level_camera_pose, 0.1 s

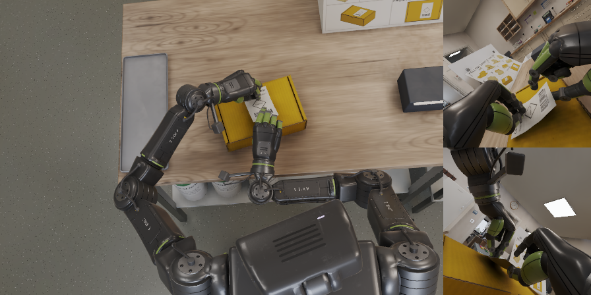R -1 1203 502, 12 47 87, 7 -88 46, 10, tips 15 28 125, 15 64 125, 7 43 74, -10 40 66, -21 39 60. L -24 1220 572, 37 91 18, -83 41 -39, 0, tips 14 -43 121, 24 -50 125, 5 -50 126, -10 -42 60, -21 -40 55. Base. Camera 2179, -9 94 32, 100 10 0
R500801375512547587507412546010t500500500i500500500m500500500r500500500l500500500 L494805393537591518417541461000t500500500i500500500m500500500r500500500l500500500 B500500500

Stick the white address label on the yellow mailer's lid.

R500801374512547588507412546011 L494805392537591519417541462000t499501500i499502499m500501499
